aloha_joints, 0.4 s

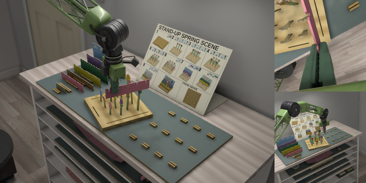R joints 10 55 63 0 62 -54, 1065 -180 158, 0 1 -100, 69 -72 0, 2. Torso joints 696. Base. Camera 1442 -1123 806, -25 81 -53, 95 30 1
[0.179, 0.960, 1.097, 0.008, 1.082, -0.943, 0.02, 0.696, 0.000, 0.000, 0.000]

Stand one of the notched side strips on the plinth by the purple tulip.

[0.179, 1.030, 1.146, 0.008, 0.959, -0.941, 0.00, 0.697, 0.000, 0.000, 0.000]
